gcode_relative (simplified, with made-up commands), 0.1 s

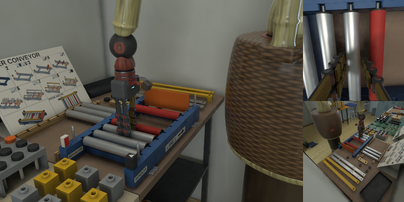R 380 335 69, 0 0 -100, 39 -92 0, 34. Base. Camera -318 766 487, 74 -56 -36, -61 -79 -2

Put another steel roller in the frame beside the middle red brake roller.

G91 G1 X0.2 Y0.1 Z4.6
